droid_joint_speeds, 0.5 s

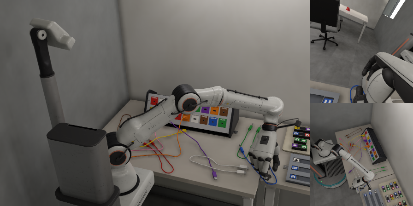R joints 54 54 59 -67 112 115, 328 -604 52, -6 -20 -98, -96 27 0, 23, tips 24 35 155, 24 98 157, 9 62 105, -14 57 94, -30 55 84. Torso joints 442. Base. Camera -1021 -693 1178, 79 36 -50, 38 -92 -7

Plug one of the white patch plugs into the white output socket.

[-0.35, -0.32, 0.59, -0.01, -0.11, 0.51, 0.89, 0.000, 0.008, -0.002, 0.002, -0.009, -0.003, 0.000, -0.002, -0.004, 0.000, 0.002, -0.002, 0.002, 0.000, -0.003, 0.000, 0.000, 0.000, 0.000]
